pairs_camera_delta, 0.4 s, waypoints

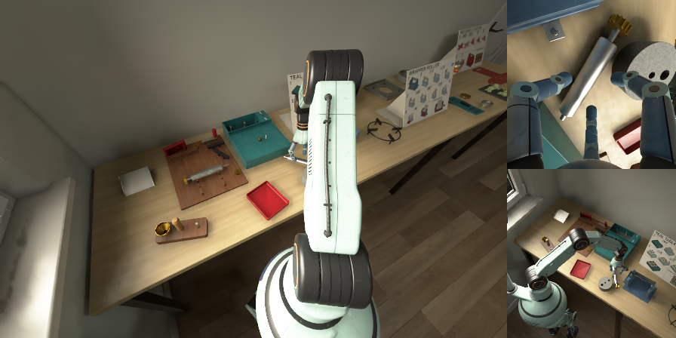R 231 -56 880, 13 79 60, -33 61 -72, 62, tips 0 -39 147, 33 19 146, -34 19 147. Base. Camera 700, 0 -63 -77

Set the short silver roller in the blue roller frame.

position x=-1 y=+21 z=+21 rotation rx=-3.1 ry=+1.8 rz=+2.1 grip=-2 thumb thumb_x=+0 thumb_y=+1 thumb_z=+0 index index_x=-1 index_y=+0 index_z=+0 middle middle_x=+1 middle_y=-1 middle_z=+0
